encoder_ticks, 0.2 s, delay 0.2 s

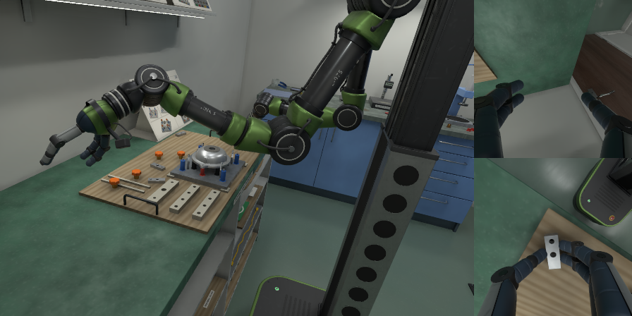R joints 8 -12 103 -30 -64 -128, 427 -318 29, 0 0 -100, -61 79 0, 17, tips 0 -17 145, 12 17 147, -12 17 146. L joints 22 16 97 -43 -61 -105, 636 523 246, 52 27 -81, 4 94 34, 89, tips 0 53 145, 12 -53 146, -12 -53 146. Torso joints 774. Base. Camera 142 983 560, 23 -88 -41, -94 -31 12
2135,1917,3220,1702,1319,587,17,0,-17,145,12,17,147,-12,17,146,2295,2229,3153,1557,1352,850,89,0,53,145,12,-53,146,-12,-53,146,774,0,0,2048

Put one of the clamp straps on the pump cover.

2127,1915,3336,1721,1216,535,1,0,-10,142,12,8,144,-12,12,144,2296,2228,3154,1557,1352,849,89,0,53,146,12,-52,146,-12,-53,146,774,0,0,2048
